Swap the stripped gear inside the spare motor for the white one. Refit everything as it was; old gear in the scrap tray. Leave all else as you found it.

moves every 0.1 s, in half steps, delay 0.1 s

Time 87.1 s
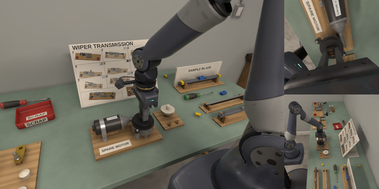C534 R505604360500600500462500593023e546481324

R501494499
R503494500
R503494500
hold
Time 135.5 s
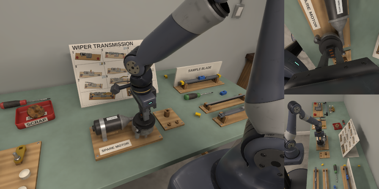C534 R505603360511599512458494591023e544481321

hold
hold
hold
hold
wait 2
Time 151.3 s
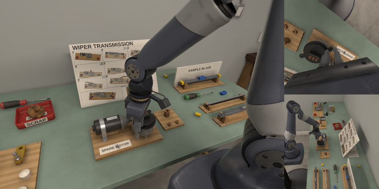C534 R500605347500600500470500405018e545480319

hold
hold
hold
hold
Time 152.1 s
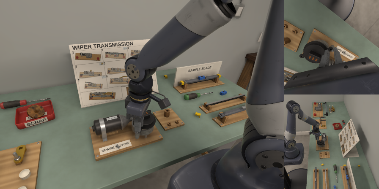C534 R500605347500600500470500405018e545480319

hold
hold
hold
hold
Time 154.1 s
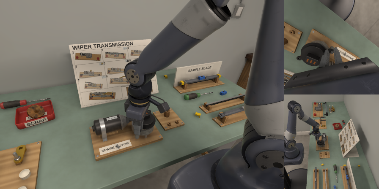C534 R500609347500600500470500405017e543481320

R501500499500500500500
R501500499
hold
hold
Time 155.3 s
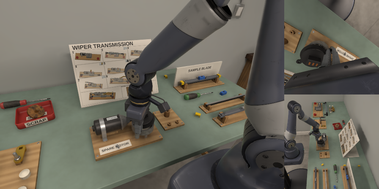C534 R500608347500600500469500405008e543481320

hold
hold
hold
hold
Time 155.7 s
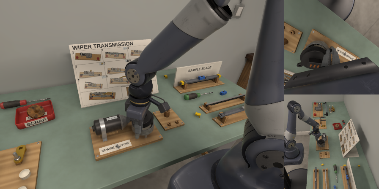C534 R500608347500600500469500405008e543481320

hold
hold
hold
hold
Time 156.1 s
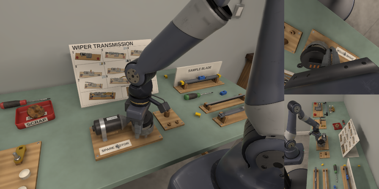C534 R500608347500600500469500405008e543481320

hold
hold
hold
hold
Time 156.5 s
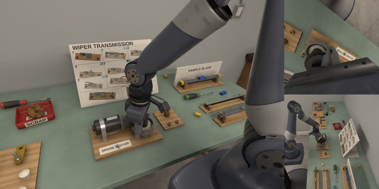C534 R500608347500600500470500405009e543481320

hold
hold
R501502499500522500500
R503502497500548500500
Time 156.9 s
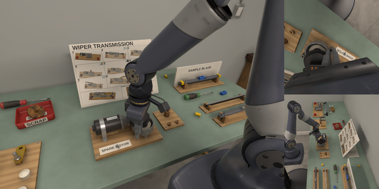C534 R500608347500600500467500405009e543481320

R500502497500566500500
R500502497499578501500
R500502497500586500500
R499500499500590500500
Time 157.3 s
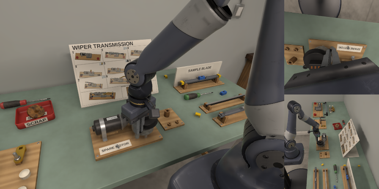C534 R500608346500600500424500435008e543481320

R499500499500592500500
R499500499500594500500
R500500500500592500500
R499500501500592500500
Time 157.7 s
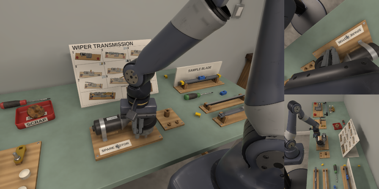C534 R499609346500600500400500498008e542481320

R499500501500592500500
R500500503500592500500
R500500503500586500500
R500500503500584500500
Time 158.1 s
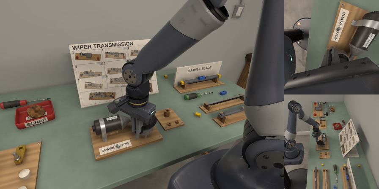C534 R498609346500600500422500562008e542482320

R503500503500572500500
R503500503500556500500
R504500502500532500500
hold
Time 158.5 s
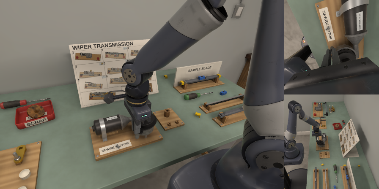C534 R498609347500600500460500592008e542482320

hold
R504500499500470500500
R506498497500438500500
R506498497500416500500
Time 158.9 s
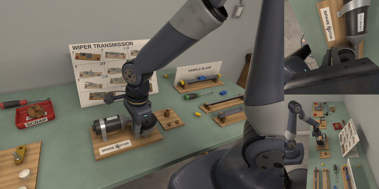C534 R498609346500600500449500586008e542482320

R507498499500400500500
R507498499500390500500
R507498499500386500500
R508498500500388500500
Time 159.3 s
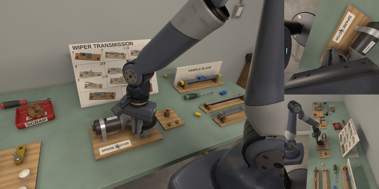C534 R499609346500600499404500528008e542481320

R508498500501390501500
R507498502501390501500
R507498502500390500500
R506498503501390499500
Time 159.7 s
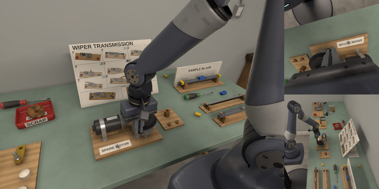C534 R500608346500600500415499447008e543481320

R506498503501390499500
R504498504500396500500
R504498504500406500500
R503498503500424500500
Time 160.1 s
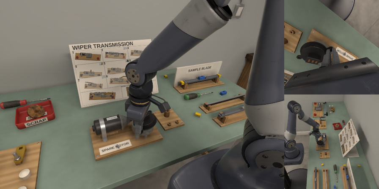C534 R500608347500600500479500402007e543481320

R501496501500446500500
R501496501500472500500
R503496500
R503496500
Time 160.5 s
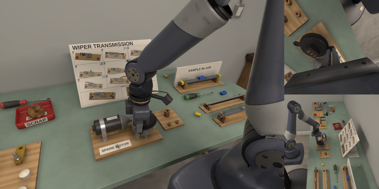C534 R500608347500600500513500401007e543481320

R503496500500500500500
hold
R500498500
hold
hold
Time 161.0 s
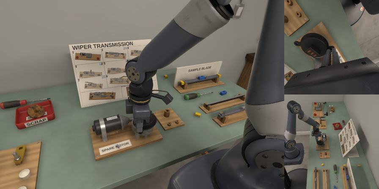C534 R500607347500600500513500401007e544481320

R503492500500506500500
R503486500500518500500
R501484499500550500500
R502484496500576500500
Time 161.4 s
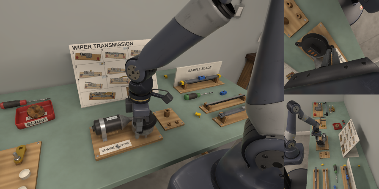C534 R501606347500600500507500400007e545480319

R502490496500556500500
R501496499
hold
R501500501500500500500
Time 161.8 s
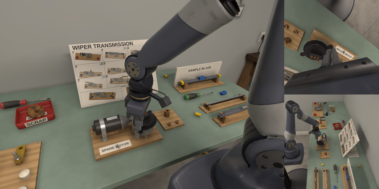C534 R500604347500600500470500405007e546480318

hold
R503494500
R503466500
R507438504
R526438527
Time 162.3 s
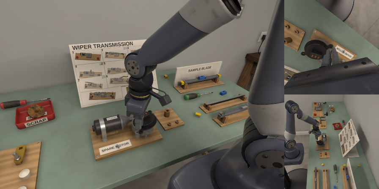C534 R500601347500600500470500405007e548479316

R547454555
R565478576
R573492588
R577500592
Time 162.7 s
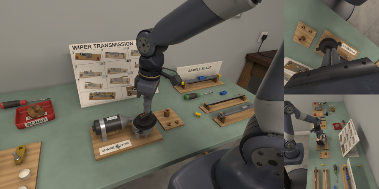C534 R509591357500600499470499405007e557477314

R579508591
R569526581
R558546569
R544564552
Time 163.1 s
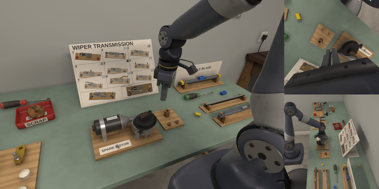C534 R525593376500600499470499405008e559478323

R535572539
R525562526
R517542517
R508522509501500501500
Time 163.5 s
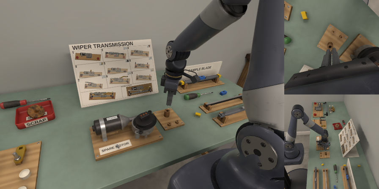C534 R533607386500600499470499405008e556483336

hold
hold
hold
hold
